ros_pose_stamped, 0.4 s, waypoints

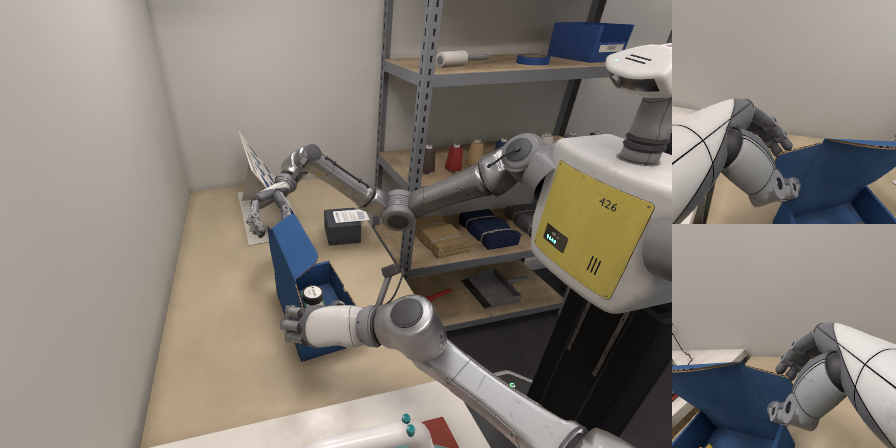R 736 -340 188, -3 82 -57, 99 11 11, 37, tips 14 24 134, 25 77 135, 7 77 135, -11 78 132. L 701 -14 189, 15 -81 -57, -99 -11 -12, 37, tips 14 -24 134, 25 -77 135, 7 -77 135, -12 -78 131. Base. Camera 774 510 700, -21 -83 -51, -97 24 0
right_pose: {position: {x: 0.7364, y: -0.3403, z: 0.1883}, orientation: {x: -0.570, y: -0.677, z: -0.346, w: 0.310}}
right_gripper: {position: 0.0369}
right_thumb: {thumb_x: 0.0143, thumb_y: 0.0243, thumb_z: 0.1337}
right_index: {index_x: 0.0251, index_y: 0.0774, index_z: 0.1353}
right_middle: {middle_x: 0.0067, middle_y: 0.0773, middle_z: 0.1354}
right_ring: {ring_x: -0.0113, ring_y: 0.0782, ring_z: 0.1317}
left_pose: {position: {x: 0.7009, y: -0.0144, z: 0.1889}, orientation: {x: 0.641, y: -0.612, z: 0.378, w: 0.270}}
left_gripper: {position: 0.0368}
left_thumb: {thumb_x: 0.0143, thumb_y: -0.0242, thumb_z: 0.1337}
left_index: {index_x: 0.0251, index_y: -0.0768, index_z: 0.1353}
left_middle: {middle_x: 0.0068, middle_y: -0.0775, middle_z: 0.1354}
left_ring: {ring_x: -0.0117, ring_y: -0.0778, ring_z: 0.1313}
base: {forward: 0.0000, left: 0.0000, turn_left: 0.000}

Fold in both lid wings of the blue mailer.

right_pose: {position: {x: 0.7357, y: -0.3310, z: 0.1819}, orientation: {x: -0.574, y: -0.676, z: -0.346, w: 0.307}}
right_gripper: {position: 0.0364}
right_thumb: {thumb_x: 0.0139, thumb_y: 0.0238, thumb_z: 0.1343}
right_index: {index_x: 0.0251, index_y: 0.0770, index_z: 0.1358}
right_middle: {middle_x: 0.0068, middle_y: 0.0772, middle_z: 0.1354}
left_pose: {position: {x: 0.7017, y: -0.0243, z: 0.1819}, orientation: {x: 0.642, y: -0.611, z: 0.377, w: 0.269}}
left_gripper: {position: 0.0357}
left_thumb: {thumb_x: 0.0143, thumb_y: -0.0235, thumb_z: 0.1337}
